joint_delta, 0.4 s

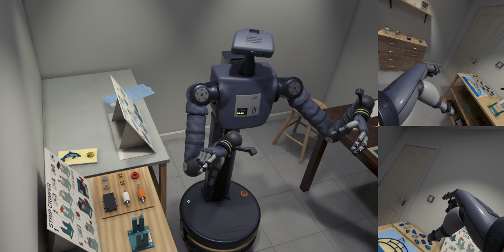R joints 33 11 -19 125 -57 -87 41, 558 -316 382, 64 -57 -51, 25 -47 84, 71, tips 15 -12 123, 16 105 124, 6 44 75, -10 40 66, -21 39 60. L joints 30 41 21 122 82 -86 58, 479 264 403, 17 -86 -49, -99 -14 -10, 96, tips 15 12 123, 21 -106 124, 4 -106 125, -13 -107 122, -28 -104 102. Torso joints 699. Base. Camera 1352 -594 1257, -76 20 -62, 21 98 5

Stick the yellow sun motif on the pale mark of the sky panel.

R464521534538459434535470t500521493i499481494m500500500r500500500l499500500 L480490478534424532490500
